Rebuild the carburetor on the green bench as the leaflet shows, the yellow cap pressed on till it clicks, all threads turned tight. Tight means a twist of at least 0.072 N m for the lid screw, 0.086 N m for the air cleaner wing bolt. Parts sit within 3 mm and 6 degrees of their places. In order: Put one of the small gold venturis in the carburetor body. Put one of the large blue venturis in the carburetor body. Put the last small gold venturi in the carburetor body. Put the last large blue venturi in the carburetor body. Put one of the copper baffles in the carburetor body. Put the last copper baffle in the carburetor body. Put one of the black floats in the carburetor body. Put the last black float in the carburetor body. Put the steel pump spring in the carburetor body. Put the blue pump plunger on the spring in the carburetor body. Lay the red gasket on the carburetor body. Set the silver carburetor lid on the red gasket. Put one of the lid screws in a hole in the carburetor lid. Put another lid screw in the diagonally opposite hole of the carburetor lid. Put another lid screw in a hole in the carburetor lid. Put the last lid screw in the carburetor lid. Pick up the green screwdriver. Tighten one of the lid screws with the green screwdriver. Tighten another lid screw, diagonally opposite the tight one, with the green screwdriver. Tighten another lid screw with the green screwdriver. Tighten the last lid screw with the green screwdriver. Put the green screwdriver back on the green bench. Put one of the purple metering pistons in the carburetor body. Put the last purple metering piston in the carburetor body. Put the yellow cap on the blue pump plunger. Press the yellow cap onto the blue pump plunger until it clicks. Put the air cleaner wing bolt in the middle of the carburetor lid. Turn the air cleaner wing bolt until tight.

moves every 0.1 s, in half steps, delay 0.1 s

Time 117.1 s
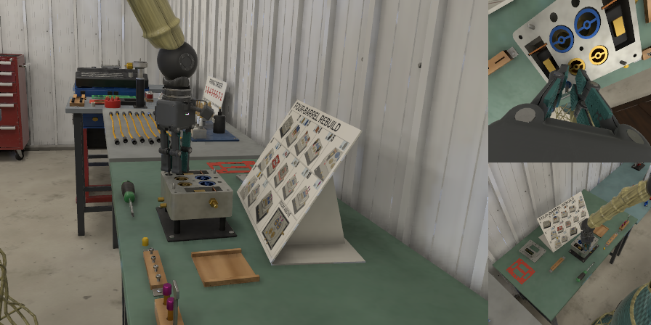C515 R465571512500600500453500412016e405416474

R511444545498494497500e474484511
R526456580496490493511e488494545
R536480607495484492500
R539498619494476487500
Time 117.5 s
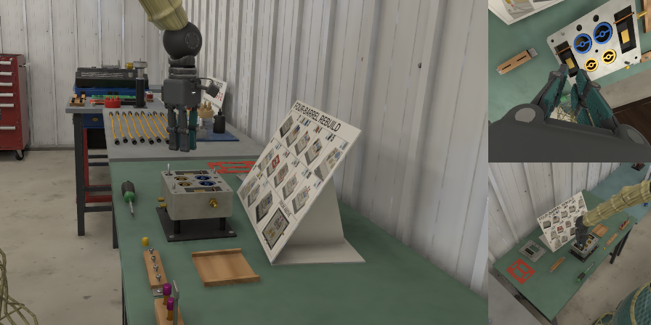C515 R470562527505600498460500408027e402414483

R539510622495474484500
R539516622497474483500
R539520622497474483500e510532600
R540524621498474482500e509536598
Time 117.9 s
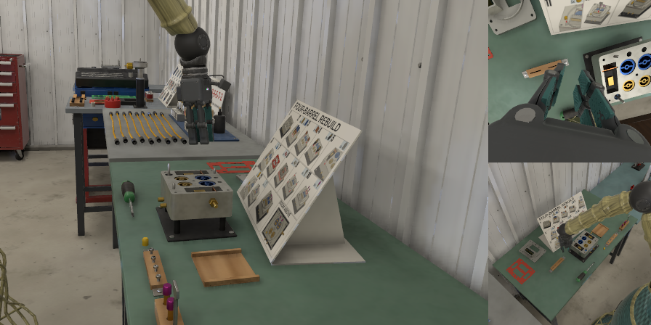C515 R478564554517599496478499402027e404420506

R540528621498472482500e507540597
R538530620500472481500e505546596
R538532620500474481500e507548590
R539534619500474481500e522552569
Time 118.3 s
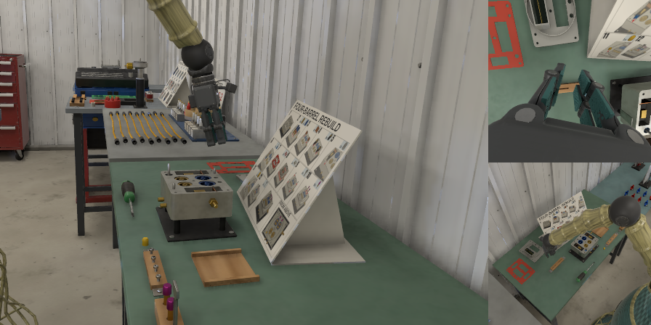C515 R486570580530595499498499400027e406429526

R541538618503472482500e536558550
R540540617504472481500e541562543
R538542618504474481500e544568541
R535546617506474482500e553576533
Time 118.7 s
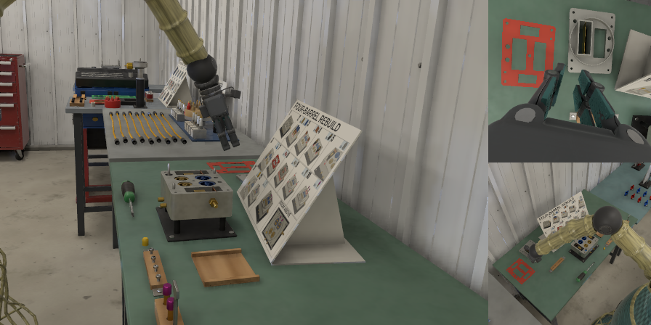C515 R495579606541591507517499402027e415443536

R534554611505476485500e567586520
R534556599504482488500e572592509
R525554570505490492500e556580507
R513546539e529554513
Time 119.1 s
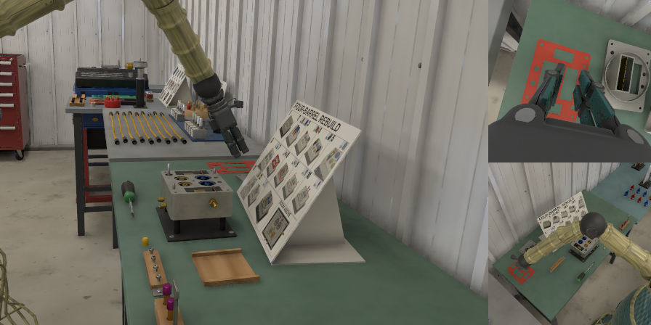C515 R501591626547587514530499405027e429462539

R505526516e509526511
hold
hold
hold
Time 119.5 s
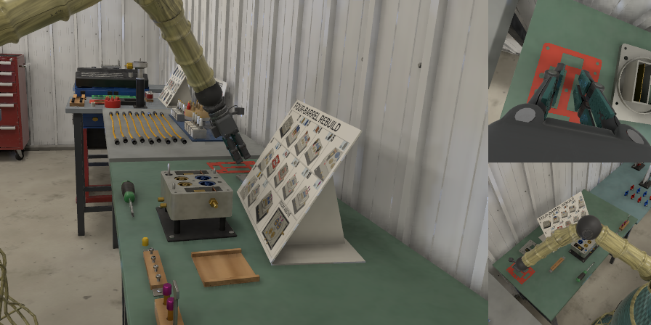C515 R502594628547587515530500405027e430466540

hold
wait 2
R502500499
hold
hold
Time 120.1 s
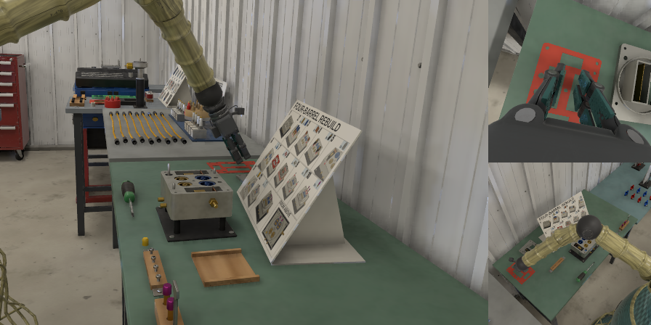C515 R502594628547587515530500405027e430466540

hold
R499510498e506506499
R501518497e511514495
R501522497e515516493
R499518498e515516493
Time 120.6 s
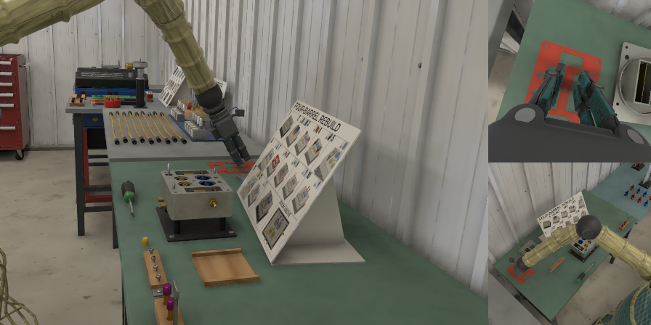C515 R503597628547587515530500405027e432468539

R498508501e508508495
Re502504499
hold
R498504501500500500473
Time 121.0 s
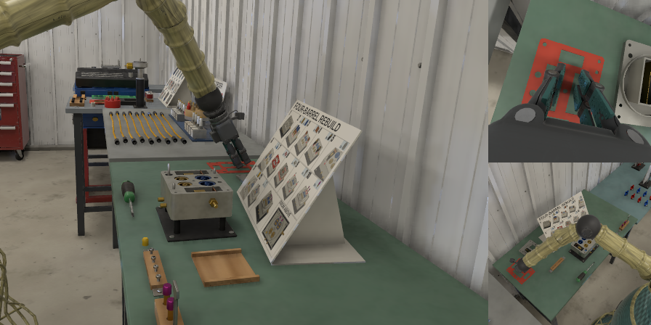C515 R503598628548587515530500405027e433469539

hold
hold
hold
hold
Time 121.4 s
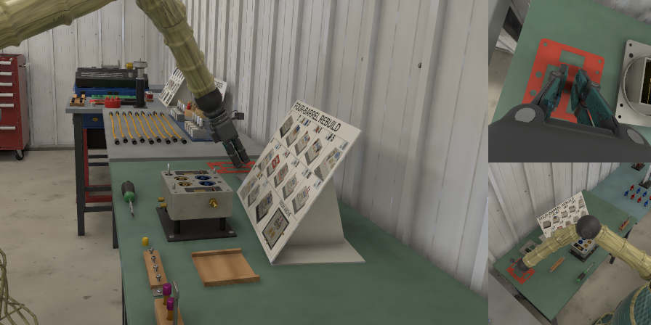C515 R502598628548587515530500405017e433469539

hold
R494480490500502500500
R487456475500506500500e486456481
R474436448500520500500e469430477
R463434422500534500500e454418479
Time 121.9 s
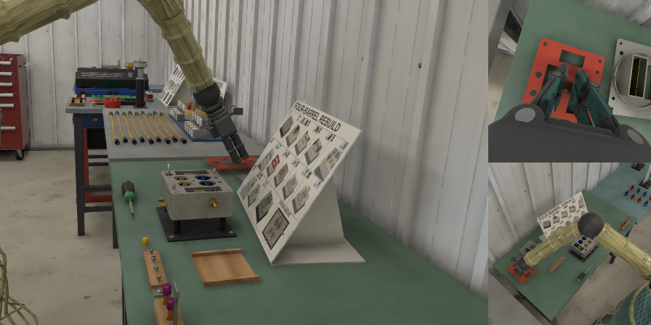C515 R499590622549586512524501403017e429460536

R461438407497546499500e446418482
R462444398498554501500e447428483
R467450391498558501500e452434480
R472452388498558501500e460442473
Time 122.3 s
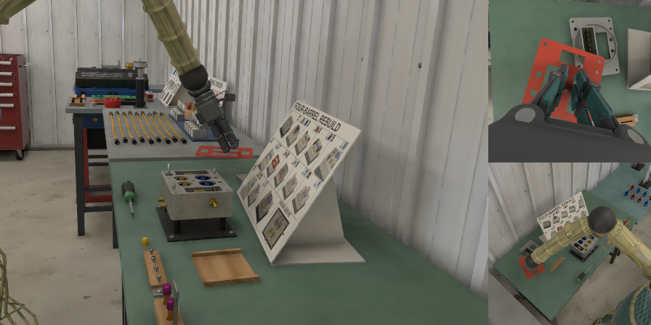C515 R491578601550586494487501401017e418443532

R478454386498558501500e467450469
R483456386498558501500e472456466
R488458383498558501500e478460462
R492458382498558501500e486466459
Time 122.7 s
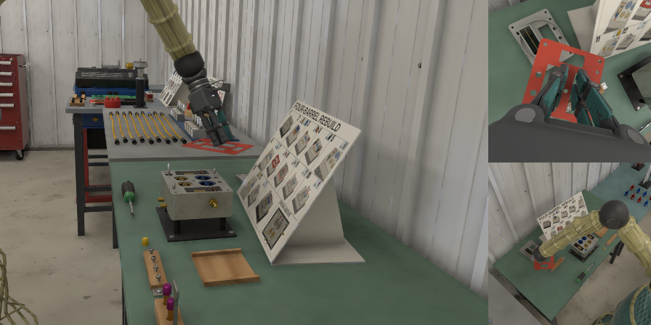C515 R487568576543587475447501415017e411433524

R497462382498558501500e492472458
R504466382498558501500e497478454
R510470380498558501500e505484455
R516474382498556501500e511488453
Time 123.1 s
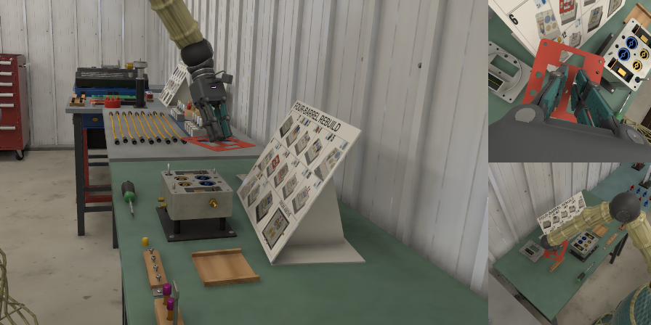C515 R488561550528587459417501444017e410427514

R523484386498548501500e518494453
R529494395497536499500e520502457
R523510424497522499500
R516522457500510500500
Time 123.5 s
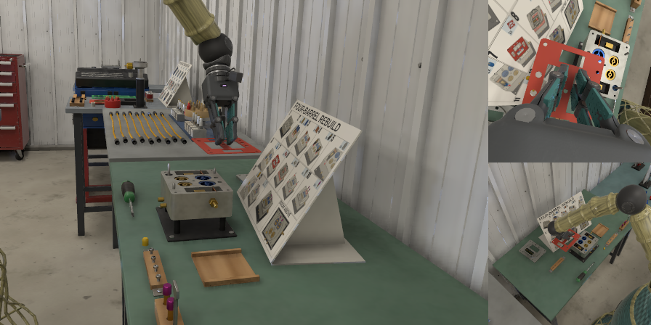C515 R493560528515587453405500469017e414427505

R508518483
hold
hold
hold
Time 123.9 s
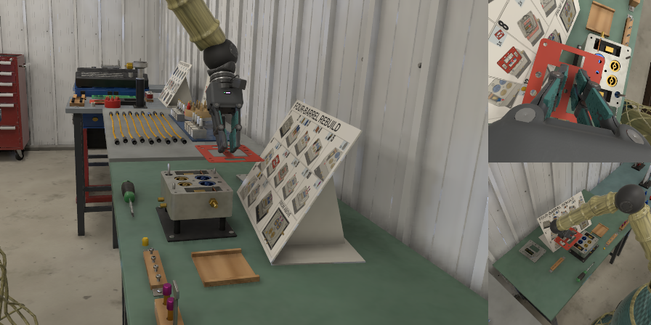C515 R494562526515587453404500470017e415428505

hold
hold
hold
R498498501
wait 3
R485502479
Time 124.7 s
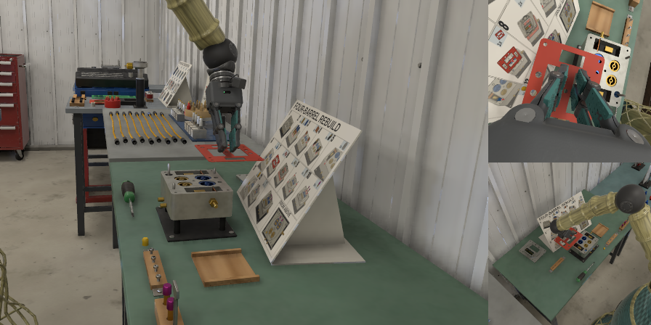C515 R494562526515587453404500470017e415428505

R470504455e485480479
R458502437e478474469
R452502431e474472466
R452504431e473474468
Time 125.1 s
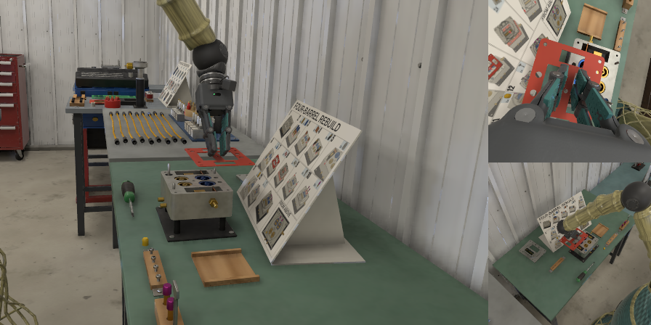C515 R486563514515587453405500470017e410422499

R454504434e475476471
R463506448e481484481
R475510464e489492490
R486516481e503502501
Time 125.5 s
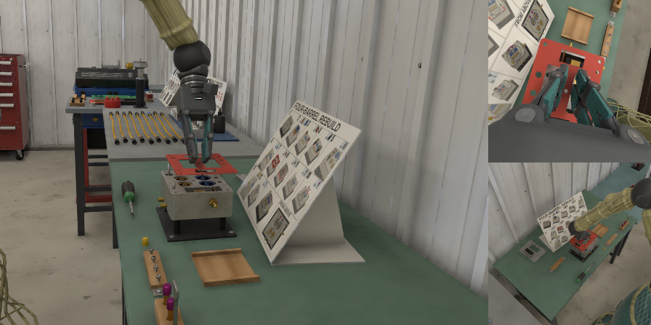C515 R478565503515587453405500470017e406419494

R495520492e510506508
R499522498e512510511
R498522501e512512511
R498518501e509510511
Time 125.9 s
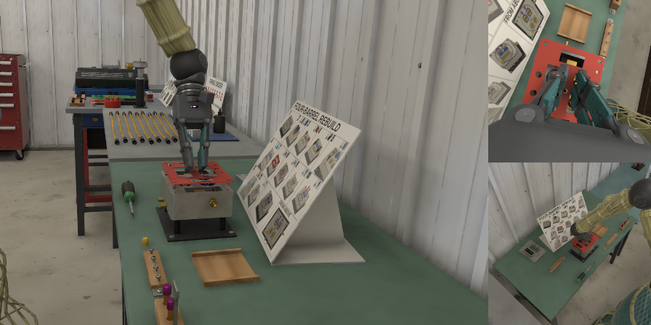C515 R477570501515587453404500470017e408420496

R500516500e509508511
R500516500e510508508
R500516500e510508508
R500512500e507506507
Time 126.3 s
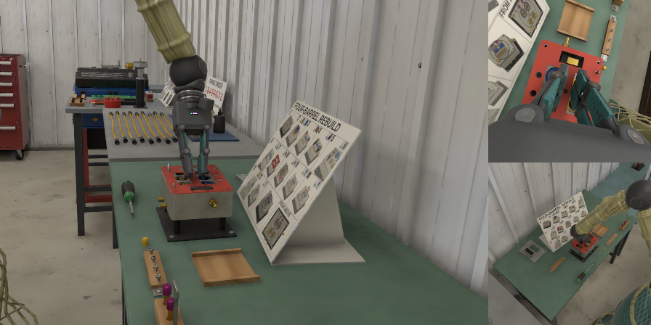C515 R477573501515587453404500470017e410422498

Re501502502
hold
hold
R500502500500500500510
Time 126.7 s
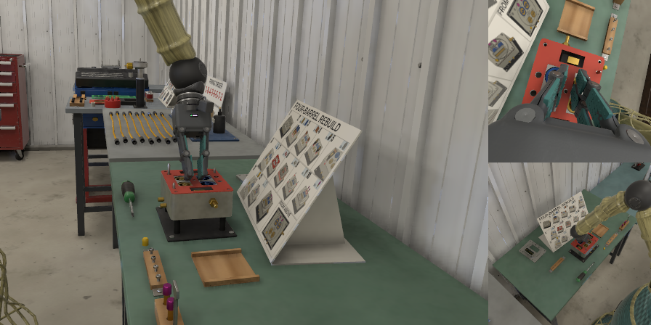C515 R477573501515587453404500470017e410422498

hold
hold
hold
hold
hold
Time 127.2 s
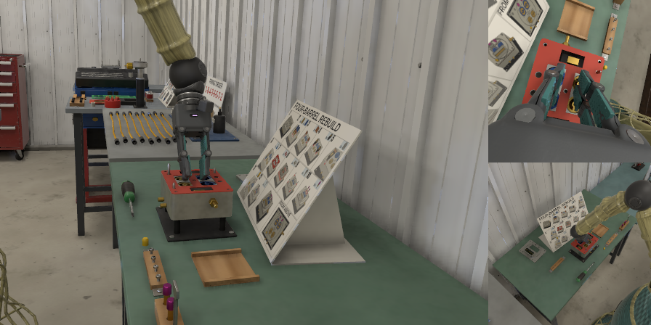C515 R477573501515587453405500470027e410422498

R500482512500498500500
R502464529500494500500e482484490
R504464566504482502500e486486490
R509476598509468504528e497496492
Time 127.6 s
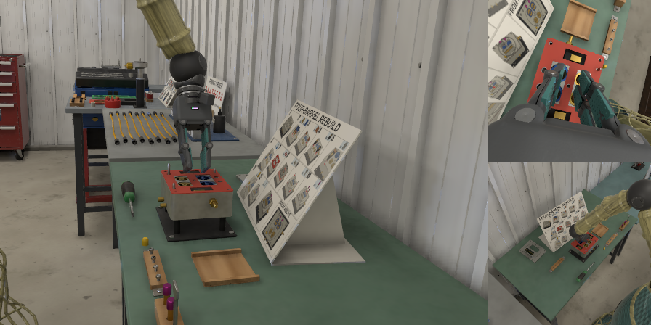C515 R477568509517588455407500464028e408420497

R518492616513456506500e510506486
R524502622515446509500e530516476
R531508622515440512500e549528469
R538512620516440514500e563540465
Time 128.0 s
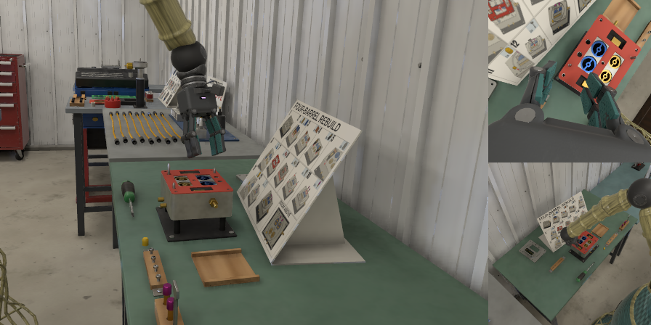C515 R482567535525593472427499432056e414423493

R544516619515442517500e575554465
R547518617512440516500e583568467
R552520614511440517500e589584473
R557524610509440518500e590596482
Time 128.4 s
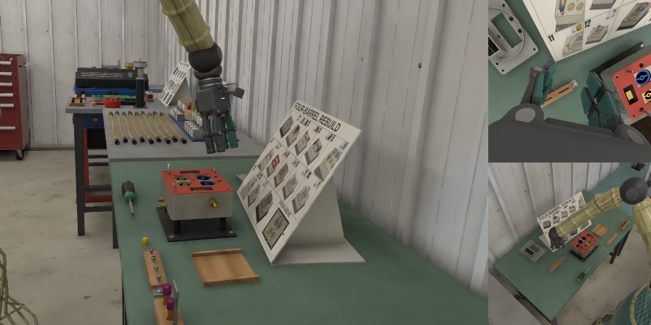C515 R492571560522597490463499407056e431438487

R562526607507440519500e589606496
R566530605504440518500e585616511
R570532600503442520500e575624529
R573538594502442518500e563628548
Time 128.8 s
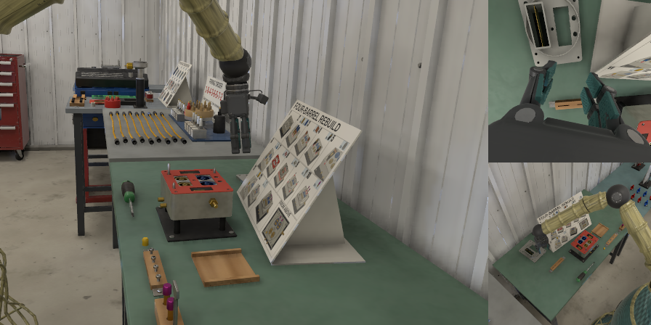C515 R506576582509600499506499400056e449462491

R575544583500450514500e549624564
R570550574500462512500e536618572
R552548553501476506500
R531544528500490500500
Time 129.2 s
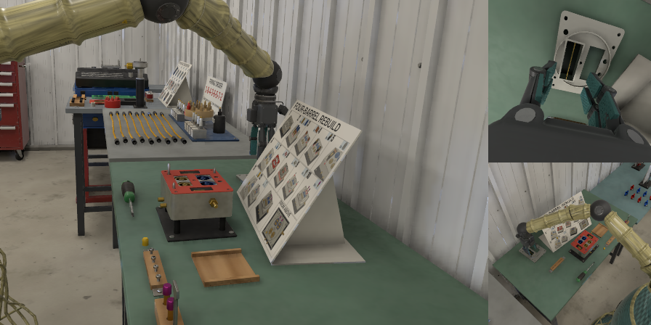C515 R521586597499600500534500406056e457486505

R514524510
hold
hold
R500500500500498500500
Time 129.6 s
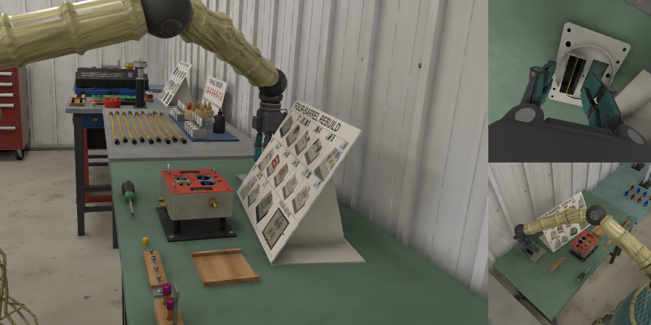C515 R522589598500600500535500406056e457489507

hold
hold
R501514497500502500500
R503530493
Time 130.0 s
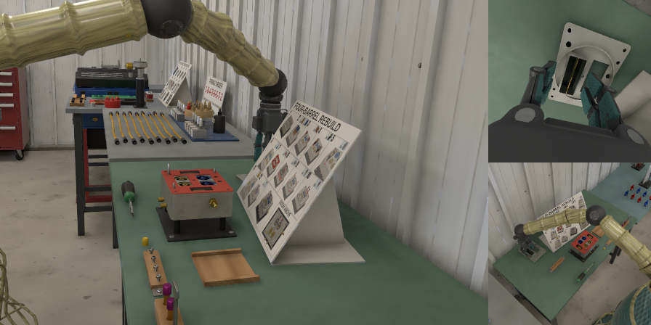C515 R522590598500600500536500407056e457490507

R501536494
R501532497
R497518499
hold
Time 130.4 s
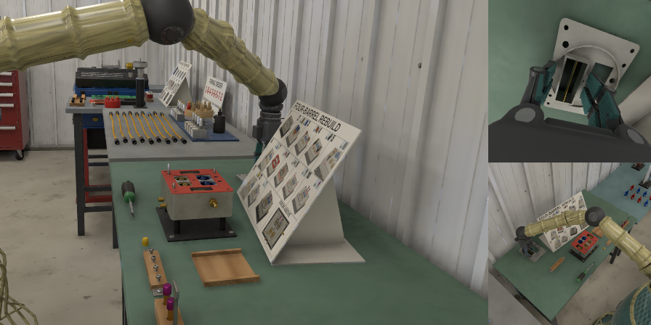C515 R523597597500600500535500406056e458493508

R500498500
R500500500500500500460
R500500500500500500460
R500500500500500500460
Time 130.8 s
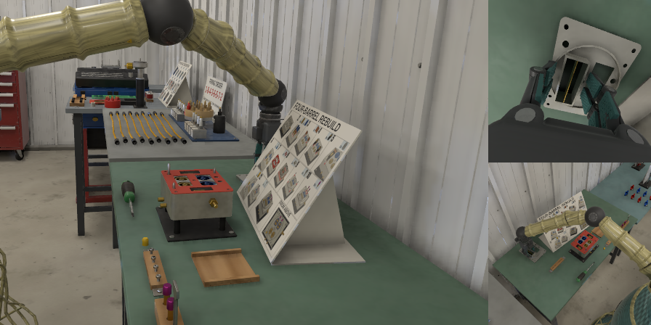C515 R523597597500600500535500406042e458493508

R500498500500500500460
R500498500500500500490
R500498500500500500490
R500498500500500500490
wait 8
R493470500e499486487
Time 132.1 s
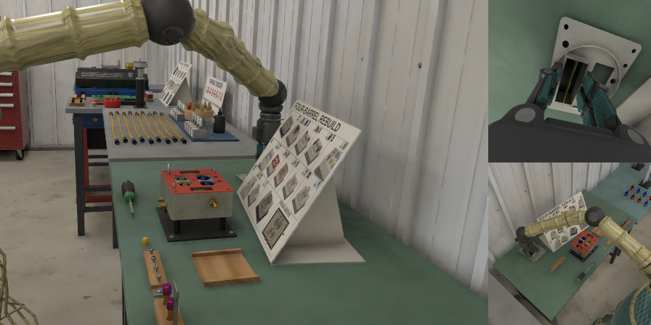C515 R523597597500600500535500406037e458493508

R482440497
R459416488
R432406479
R414410469e475404440
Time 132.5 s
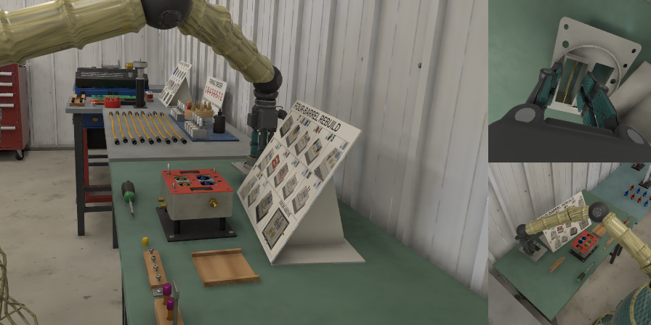C515 R514582595500600500535500406037e455479501

R406420459e473412434
R406432448498498501500e469416427
R409436437498492501500e467422421
R415442424498470501500e472438407
